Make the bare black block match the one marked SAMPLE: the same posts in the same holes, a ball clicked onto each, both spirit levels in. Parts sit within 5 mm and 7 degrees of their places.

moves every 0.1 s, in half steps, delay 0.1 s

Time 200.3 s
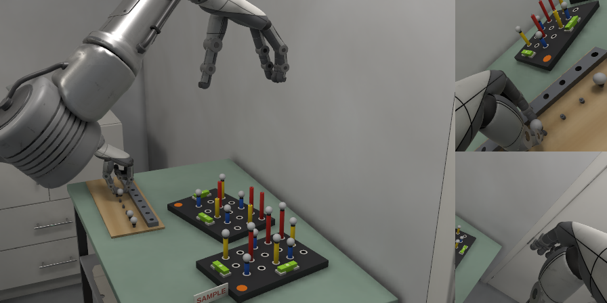C521 R504558484500600500592500539104t509490633i525612635m507613635r489613631e445558414 L421685658500600500403500475005t516466634i517436635m507453574r489456565e311625674

L586458463500502500500t501488497m500500497r500499497
L592464460500504500500
L592468460t501488497m500500497r500499498
L592470458
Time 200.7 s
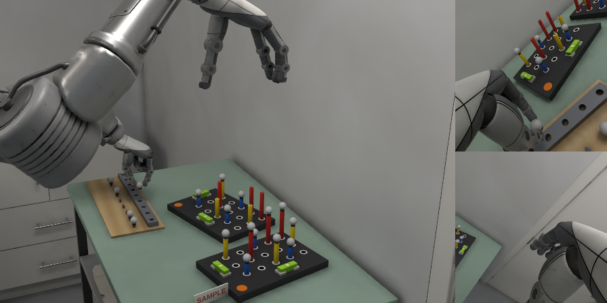C521 R504558484500600500592500539104t509490633i525612635m507613635r489613631e445558414 L438677650499600500403499477005t516466634i517436635m507453571r489455562e330629674

L592472458501502498500t501488497m500499498r500498499
L593476459501504498500
L595478460498504499500
L595480460e603494469
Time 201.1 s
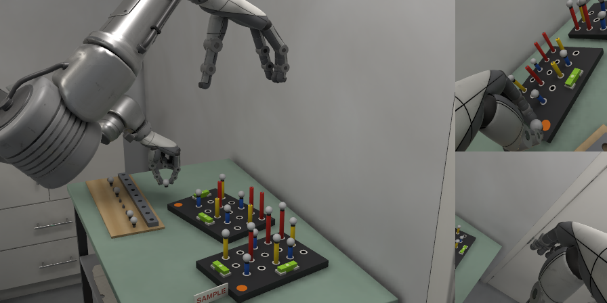C521 R504558484500600500592500539104t509490633i525612635m507613635r489613631e445558414 L459672642499600500402499479006t516466634i517436635m507452569r489453560e352632670

L595480460501502498500
L592482460501504498500
L593484459
L593486459499502497500
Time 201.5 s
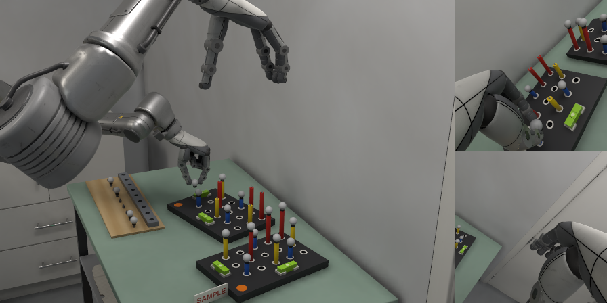C521 R504558484500600500592500539104t509490633i525612635m507613635r489613631e445557414 L480668633499600499402499481006t516466634i517436635m507452569r489453560e374631663

L593486459
L594490461501502498500
L591494462502504497500
L579498466
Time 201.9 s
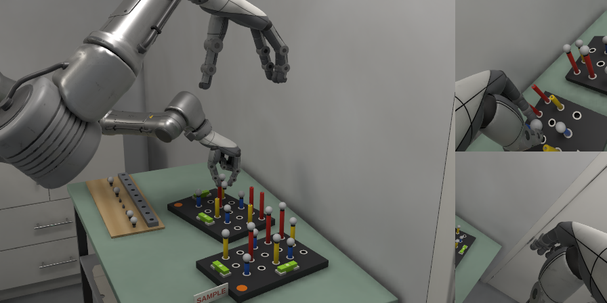C521 R504558483500600500592500539104t509490633i525612635m507613635r489613631e444557413 L500666624498600499402498483006t516466634i517436635m507452569r489453560e393627651

L561504474
L537512485499500497500
L515520495
L501518503
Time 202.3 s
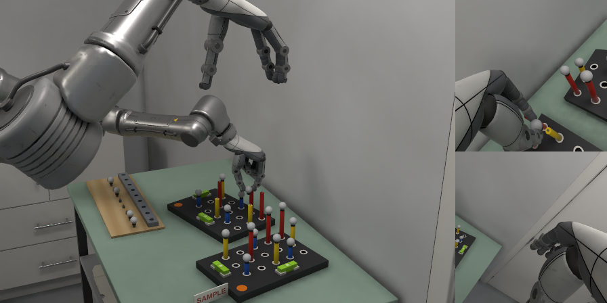C521 R504558483500600500592500539104t509490633i525612635m507613635r489613631e445557414 L514666618499600500401499484006t516466634i517436635m507452569r489453560e405624640

hold
hold
L497498501
hold
